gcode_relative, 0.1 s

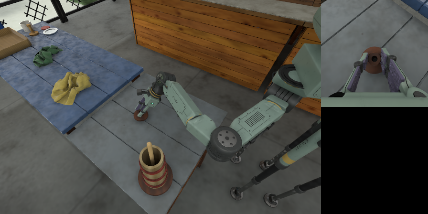R 845 73 49, 53 21 -82, 37 -93 0, 33. Base. Camera 583 558 736, 18 -61 -77, -97 -25 -4

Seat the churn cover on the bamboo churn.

G91 G1 X-0.7 Y1.1 Z12.2 A0.0 B0.0 C0.0 S26.4
